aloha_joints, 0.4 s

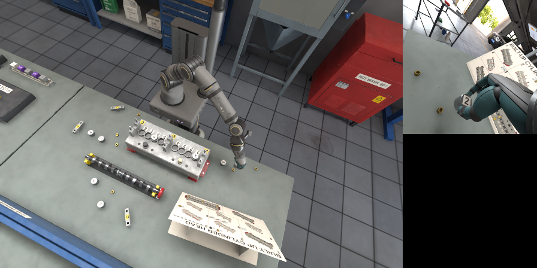R joints -59 33 9 86 -38 32 52, 318 502 117, 0 0 -100, 75 66 0, 14, tips 13 20 104, 13 58 105, 6 36 55. Torso joints 563. Base. Camera 720 385 990, -47 -11 -87, -41 91 10
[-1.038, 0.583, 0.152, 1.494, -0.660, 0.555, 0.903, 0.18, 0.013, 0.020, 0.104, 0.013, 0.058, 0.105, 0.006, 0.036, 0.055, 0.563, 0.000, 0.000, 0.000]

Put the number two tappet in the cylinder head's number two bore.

[-1.082, 0.323, 0.045, 1.665, -0.659, 0.766, 1.149, 0.00, 0.013, 0.029, 0.102, 0.014, 0.048, 0.103, 0.006, 0.037, 0.053, 0.563, 0.000, 0.000, 0.000]
